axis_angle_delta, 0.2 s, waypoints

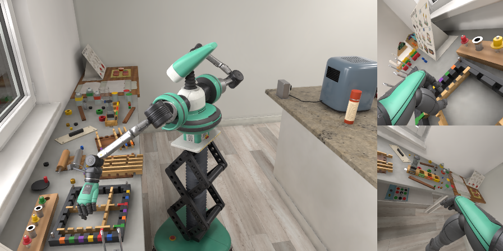R 318 -398 332, 1 1 -100, 99 17 1, 96, tips 15 -12 123, 21 106 124, 4 106 125, -13 107 122, -28 104 102. L 35 787 84, 0 1 -100, 40 -92 -1, 9, tips 15 -30 124, 16 -64 125, 7 -44 68, -10 -41 61, -22 -40 55. Base. Camera -825 1366 962, 47 -76 -44, -85 -53 -1

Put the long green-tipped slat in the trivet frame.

right position: 0.0 0.0 0.0
left position: 3.0 -2.9 0.4; rotation: -0.02 0.00 -1.00 16.8; thumb: 0.0 0.0 0.0; index: 0.0 0.0 0.0; middle: 0.0 0.0 0.5; ring: 0.0 0.0 0.2; little: 0.1 0.2 0.2
base: 0.0 0.0 0.0
